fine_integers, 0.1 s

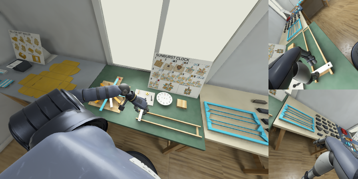R 352 -481 241, 0 0 -100, 100 0 0, 96, tips 15 -12 123, 21 106 124, 4 106 125, -13 107 122, -28 104 102. L 378 207 64, 2 -4 -100, -39 92 -5, 24, tips 15 -27 124, 23 -66 125, 6 -67 126, -10 -40 66, -21 -39 59. Base. Head 39 52. Camera 110 47 703, 48 39 -78, 63 -78 0
35195,-48129,24106,-22204,-22214,1,9600,1500,-1211,12304,2111,10572,12421,396,10638,12530,-1254,10677,12160,-2816,10442,10219,37787,20701,6404,-6305,30691,-707,2399,1468,-2724,12443,2333,-6591,12526,630,-6653,12577,-987,-4041,6599,-2137,-3878,5922,0,0,0,6824,8994

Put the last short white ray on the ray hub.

35110,-48079,24184,-22207,-22222,-11,9600,1492,-1200,12307,2112,10562,12425,393,10631,12533,-1256,10666,12164,-2816,10434,10224,37802,20423,5391,-6138,30687,-825,2386,1478,-2763,12442,2332,-6540,12526,627,-6658,12573,-992,-4045,6530,-2084,-3899,5838,5,10,-3,6823,8994
